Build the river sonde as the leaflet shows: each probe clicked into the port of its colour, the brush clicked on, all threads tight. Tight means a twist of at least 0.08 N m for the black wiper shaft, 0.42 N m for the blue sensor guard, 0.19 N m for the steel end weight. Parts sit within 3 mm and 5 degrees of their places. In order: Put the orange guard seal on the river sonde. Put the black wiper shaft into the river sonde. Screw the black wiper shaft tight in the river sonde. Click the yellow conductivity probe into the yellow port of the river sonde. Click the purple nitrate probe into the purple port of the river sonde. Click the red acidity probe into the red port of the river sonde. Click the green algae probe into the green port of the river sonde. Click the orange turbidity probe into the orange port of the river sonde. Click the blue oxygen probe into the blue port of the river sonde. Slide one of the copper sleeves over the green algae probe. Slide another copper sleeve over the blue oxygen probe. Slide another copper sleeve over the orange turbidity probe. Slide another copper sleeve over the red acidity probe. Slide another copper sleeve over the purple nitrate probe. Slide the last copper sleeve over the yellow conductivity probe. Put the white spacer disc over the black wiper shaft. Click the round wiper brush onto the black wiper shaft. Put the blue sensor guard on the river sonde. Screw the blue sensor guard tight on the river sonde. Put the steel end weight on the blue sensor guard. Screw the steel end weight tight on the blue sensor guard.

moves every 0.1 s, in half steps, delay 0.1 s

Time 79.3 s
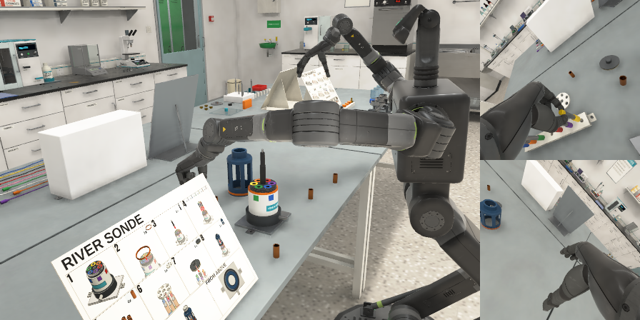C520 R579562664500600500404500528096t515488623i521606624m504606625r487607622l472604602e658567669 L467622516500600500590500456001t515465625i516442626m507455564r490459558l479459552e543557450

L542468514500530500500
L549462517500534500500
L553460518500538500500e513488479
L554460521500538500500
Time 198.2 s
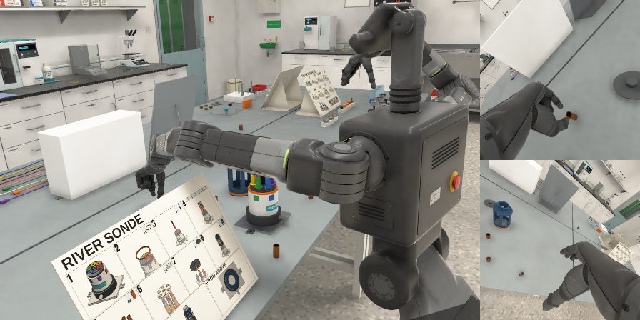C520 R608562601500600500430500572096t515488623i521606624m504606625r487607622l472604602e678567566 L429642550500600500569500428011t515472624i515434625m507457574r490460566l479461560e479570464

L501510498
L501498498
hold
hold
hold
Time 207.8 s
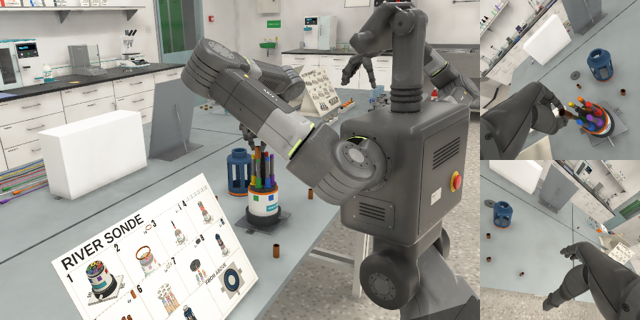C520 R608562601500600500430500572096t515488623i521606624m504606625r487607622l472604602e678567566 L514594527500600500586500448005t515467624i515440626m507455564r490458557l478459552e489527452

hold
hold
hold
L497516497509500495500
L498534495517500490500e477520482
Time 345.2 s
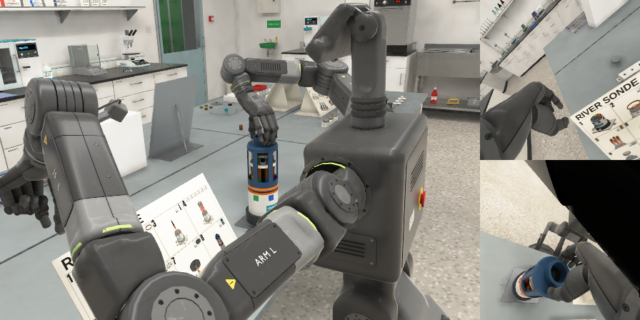C520 R518588533500600500567500426056t515511625i521581625m504581625r487581621l473583610e573549558 L429576386500600500585500448009t515470624i515435625m506457574r490460566l478461560e486570319

R502500501500546500500t500506499i500497500m500500499r500496500l500497500
R504500502499586502500t501517497i500491499m500498499
R506498502499608502500t502528494i499485498m500493499e590510514
R506498502499614502500t505527494m500494499
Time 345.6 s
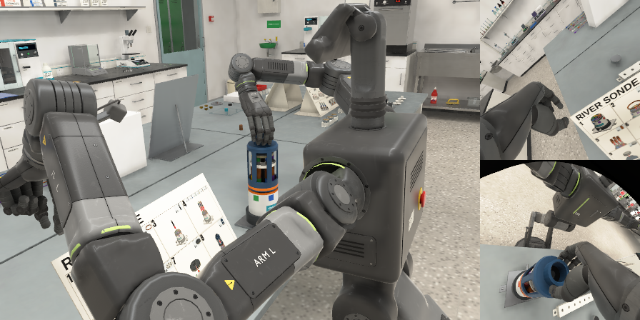C520 R518589533500600500533500406050t513515624i522580626m504579625r487576621l472578610e579551560 L429576386501600500585500448009t515470624i515435625m506457574r490460566l478461560e486570319

R504498500500614500500t506529494i499482497m500491499r500497500l500497500e602514504
R503498497500614500500i499481497
R503498497499614502500
R503498497499614502500t507528494e589522490
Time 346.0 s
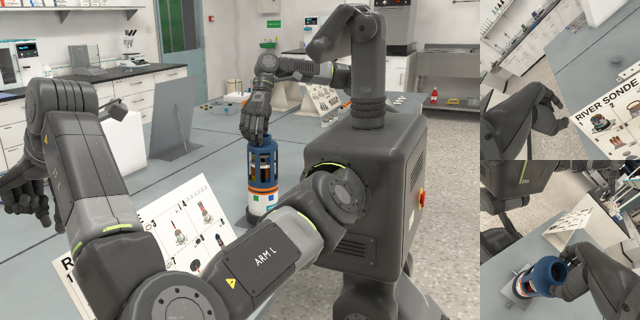C520 R518589533501600501455501411048t512515624i521579625m503578625r487574621l472575610e598553561 L429576386500600500585500448009t515470624i515435625m506457574r490460566l478461560e486570319

R503498497499608502500
R502498496499606502500
R500498496499602502500
R500498496500600500500e514488493
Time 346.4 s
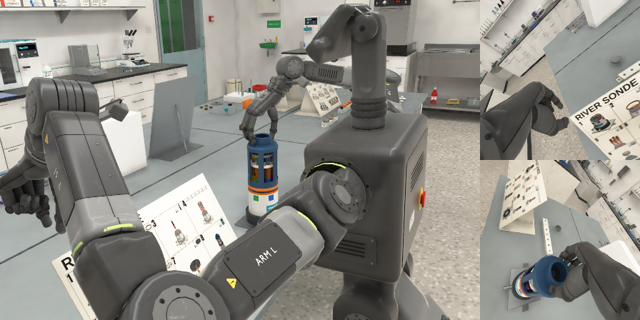C520 R519589533500600500406500467048t513515624i521579625m503578625r487573621l472575610e613557559 L429576386500600500585500448009t515470624i515435625m506457574r490460566l478461560e486570319

R500498496500600500500
R498498495500600500500
R498498495500604500500e455436494
R497498497502608501500
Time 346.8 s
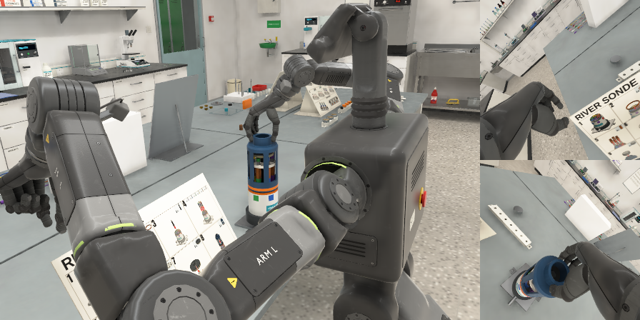C520 R519589533501600499411501545048t513515624i521580626m503578625r487573621l472575610e611550558 L429576386500600500585500448009t515470624i515435625m506457574r490460566l478461560e486570319

R496498498502612501500e412404478
R494498498500614500500
R494498499500614500500t508528494i499483497e393412461
R496498500501614498500
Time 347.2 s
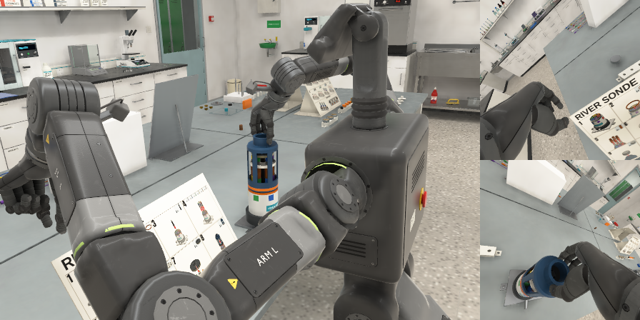C520 R519589533500600499461501592048t513515624i521580626m503578625r487573621l472575610e598536554 L429576386500600500585500448009t515470624i515435625m506457574r490460566l478461560e486570319

R496498500501614498500e400442455
R495498502501614498500
R495498502503598499500
R497498503502556501500
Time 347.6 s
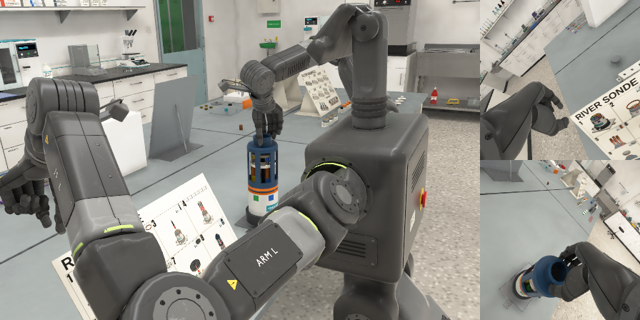C520 R519589533500600499538501592048t515516624i521580625m503578625r487573621l472575610e578524546 L429576386500600500585500448009t515470624i515435625m506457574r490460566l478461560e486570319

hold
hold
R501500503500500500500
hold
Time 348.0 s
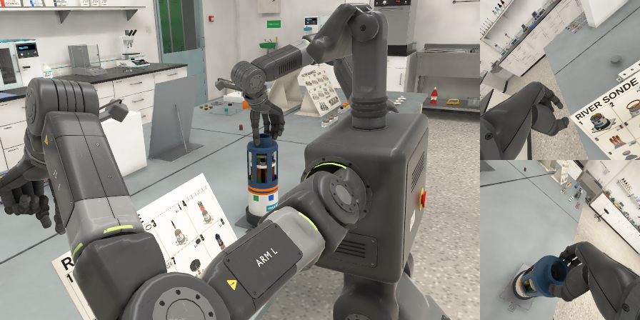C520 R519589532500600500552500586048t515516624i521580625m503578625r487573621l472575610e573524544 L429576386500600500585500448009t515470624i515435625m506457574r490460566l478461560e486570319

Rt504527494i499481497m501492498
hold
R501500503
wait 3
Rt502527494
R498500504t501515498i500490499m501496499
R496498505t500501500i500499500m500499500e497492492
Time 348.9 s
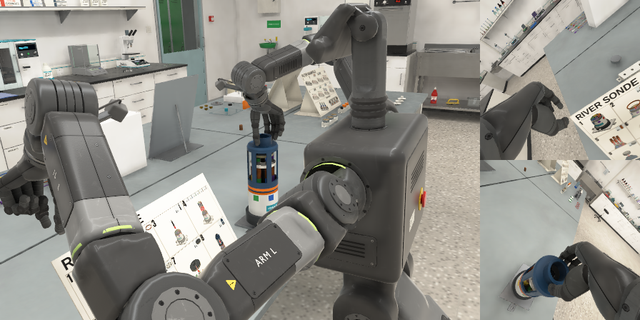C520 R519589532500600500552500586048t516516624i520580625m503577625r487573621l472575610e574524545 L429576386500600500585500448009t515470624i515435625m506457574r490460566l478461560e486570319

R493498506500480500500t500499500i500501500m500501500r500501500l500501500e510482487
R494498504500438500500t501499500i500502500m500502500r500502500l500502500e539490501
R497498503500402500500t501499500i500502500m501502500r500503500l500503500
R502498501500388500500t501498500i500502500m500502500r500504500l500504500
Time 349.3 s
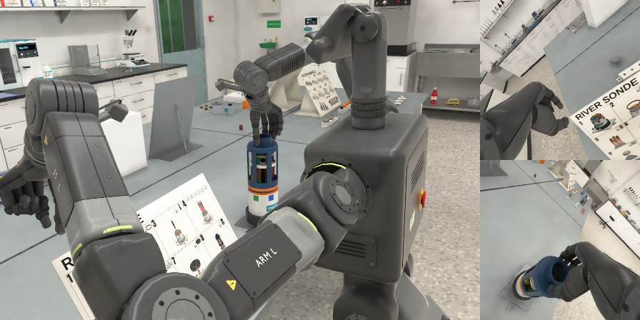C520 R518589533500600500535500593052t516514625i520582626m503580625r487574621l472576610e577522544 L429576386500600500585500448009t515470624i515435625m506457574r490460566l478461560e486570319

R504498502499388502500t500493500i500506500m501505500r500510500l500509500
R504498502499388502500t499494500i500503500r500509500l500509500
R502500501500386500500t499496500i501501500m501503500r500507500
R502500501502386501500t499500500
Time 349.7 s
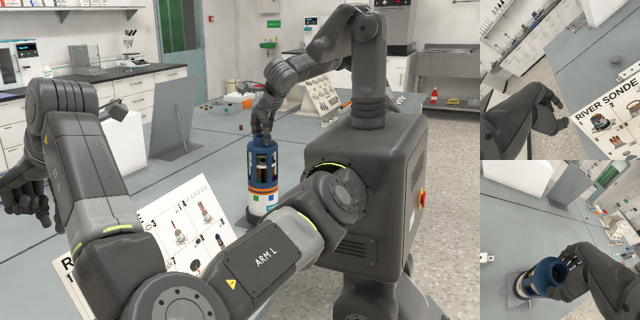C520 R518588533500600499458501591063t516508625i520587626m504585625r487583621l472585610e595533553 L429576386500600500585500448009t515470624i515435625m506457574r490460566l478461560e486570319

R502500501500390500500l500501500e585588519
R502500501499392502500
R502500501499396502500
R501500503498400499500l500502499
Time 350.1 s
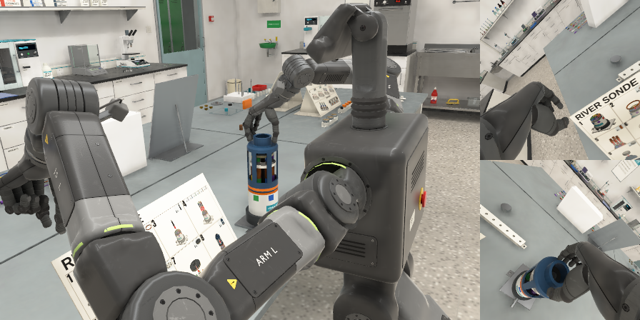C520 R518588532500600500406500533063t515508625i521586626m504586625r487586621l472588610e613551558 L429576386500600500585500448009t515470624i515435625m506457574r490460566l478461560e486570319

R499500502498402499500
R499500502498400499500
R501500503500396500500l500502499
R501500503500390500500
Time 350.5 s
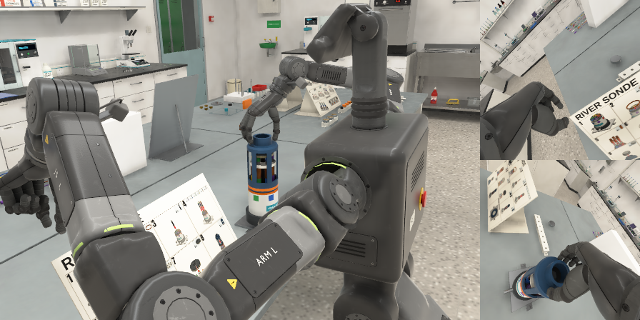C520 R519589533501600500407501464063t515508625i521586626m504586625r487586621l473587610e614557559 L429576386500600500585500448009t515470624i515435625m506457574r490460566l478461560e486570319

R499500502498390499500l499502499
R497500501498388499500l499503499
R499500502500386500500
R499500502500386500500e400480499
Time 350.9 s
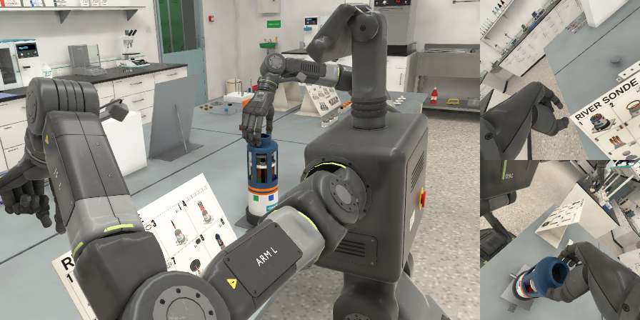C520 R519589533500600500459500409062t515508625i521586626m504586625r487586621l473585610e600555561 L429576386500600500585500448009t515470624i515435625m506457574r490460566l478461560e486570319

R499500502500386500500e404476492
R499498502500386500500e404474485
R502500501503390499500
R502498501503424499500
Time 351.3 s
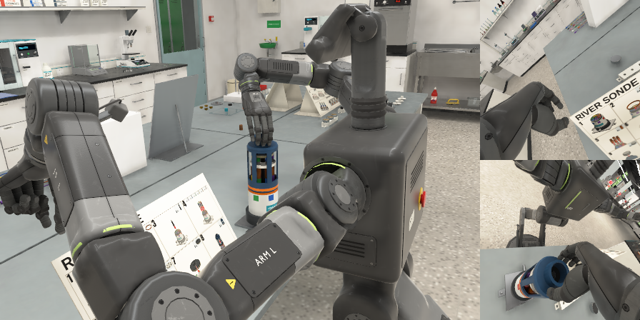C520 R518589533499600499538499408062t515508625i521586626m504586625r487586621l473586610e580551560 L429576386500600500585500448009t515470624i515435625m506457574r490460566l478461560e486570319

R502500501503466499500
hold
hold
hold
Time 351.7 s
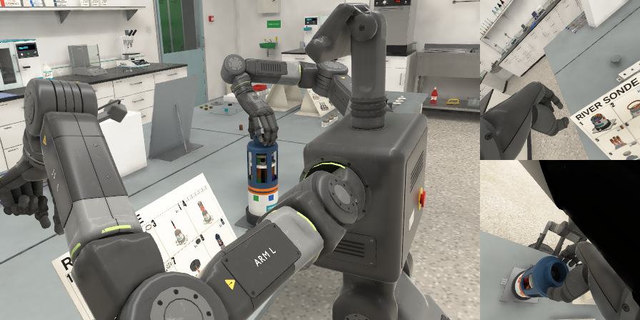C520 R518589533500600500567500426062t515508625i521586626m504586625r487586621l473586610e573551559 L429576386500600500585500448009t515470624i515435625m506457574r490460566l478461560e486570319

hold
Rt500504500i500496500m500495500r500495500l500501499
Rt500509500i500491500m500490500r500490500l500495499
Rt500503500i500499500m500499500r500495500l499497499
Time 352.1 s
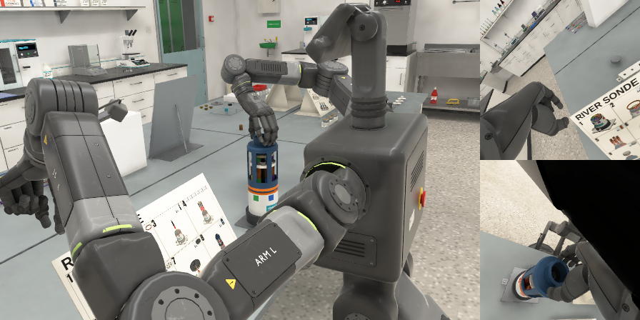C520 R518589533500600500567500426058t515510625i521584626m504583625r487583621l473584611e573551559 L429576386500600500585500448009t515470624i515435625m506457574r490460566l478461560e486570319

R502498501500508500500t500512498i500495499m500497499r500496500l499495498
R502498501500544500500t501522496i499490498m500496498e533496505
R504500502500584500500t502529494i499486498m500492498l500498500
R506498501499608502500t503527494
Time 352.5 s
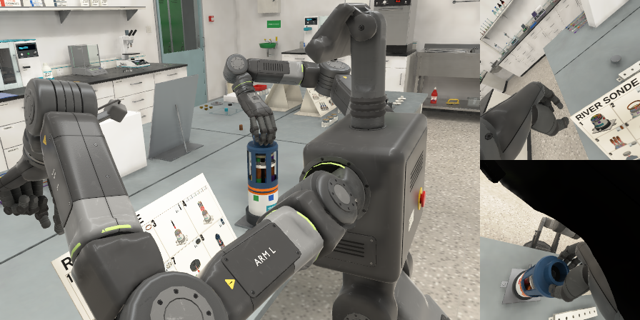C520 R518589533500600501542501409049t514516624i521580625m504580625r487577621l472579609e579551560 L428576386500600500585500448009t515470624i515435625m506457574r490460566l478461560e486570319

R504498500499612502500t504528494i499483498m500491499r500496500l500497500e597516511
R503498497499612502500
R503498497499614502500e603516498
R503498497499614502500t505529493
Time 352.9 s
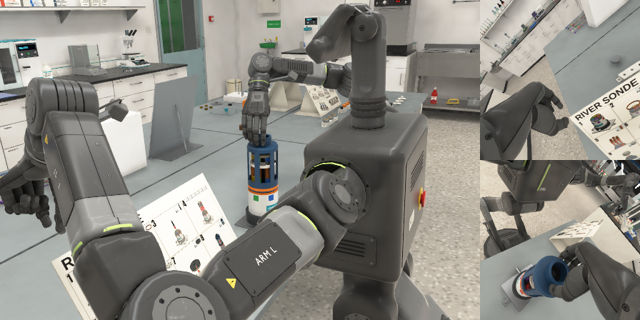C520 R518589533500600501474501403048t513516624i521579625m504579625r487574621l472576609e594553561 L429576386500600500585500448009t515470624i515435625m506457574r490460566l478461560e486570319

R502498496499612502500
R501498498499610502500
R499498497499606502500e553510488
R499498497500602500500
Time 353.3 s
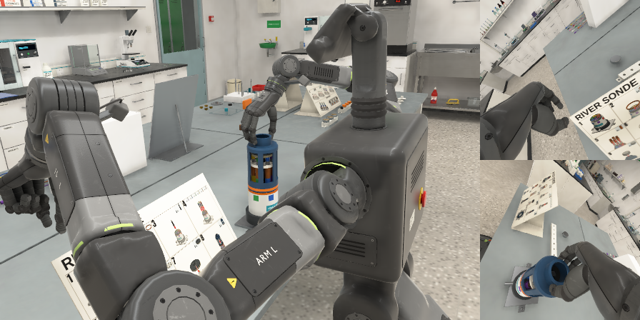C520 R519589533500600500413500451048t514516624i521580625m503579625r487573621l472576609e611557560 L429576386500600500585500448009t515470624i515435625m506457574r490460566l478461560e486570319

R497498497500600500500
R497498497500600500500
R497498497500602500500e476454496
R496498498502604501500
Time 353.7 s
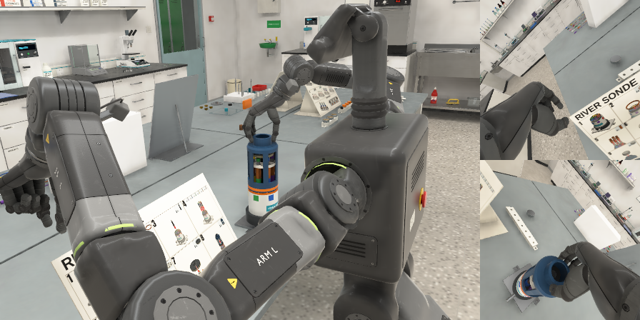C520 R519589533501600499402501519048t513516624i521580625m503579625r487573621l472576609e615556558 L429576386500600500585500448009t515470624i515435625m506457574r490460566l478461560e486570319

R496498498502608501500t506528493
R496498500502612501500e410408481
R496498500501612498500
R495498502501614498500e390412462
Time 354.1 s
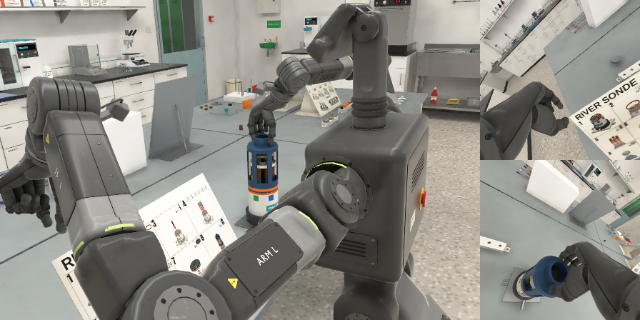C520 R519589533500600499443500582048t514516624i521580625m503579625r487573621l472576609e603542556 L429576386500600500585500448009t515470624i515435625m506457574r490460566l478461560e486570319

R495498502501614498500
R497498503503614499500e399446457
R497498503501614498500t505527494i499484497e412456456
R497498503501596498500e435456453
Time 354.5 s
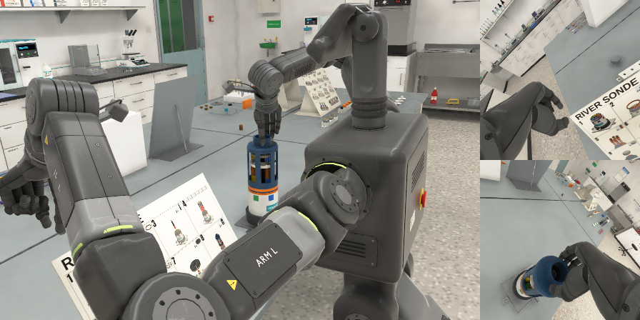C520 R519589533500600500520500598048t514516624i521580625m503579625r487573621l472576609e582527549 L429576386500600500585500448009t515470624i515435625m506457574r490460566l478461560e486570319

R498498506500556500500
hold
hold
hold
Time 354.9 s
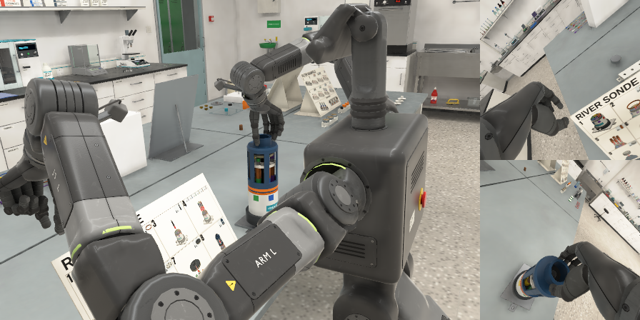C520 R518589533500600500552500585049t514516624i521580625m503579625r487573621l472576609e574522543 L429576386500600500585500448009t515470624i515435625m506457574r490460566l478461560e486570319

R501500503
hold
hold
hold
R501500503
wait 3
R498498504t503522496i500487499m501493499
R498498506500492500500t501509499i500495500m500497500
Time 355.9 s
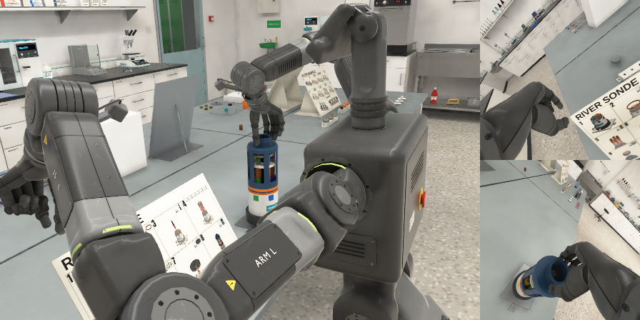C520 R519589533500600500552500586048t515516624i521580625m503579625r487573621l472576609e574522543 L429576386500600500585500448009t515470624i515435625m506457574r490460566l478461560e486570319

R498498504500456500500t500499500i500501500m500501500
R498498504500414500500t500499500i500501500r500502500l500502500
R498498504500392500500t500498500i500502500m500502500r500503500l500503500e578528535
R502498501500388500500t500498500i500502500m500502500r500503500l500503500
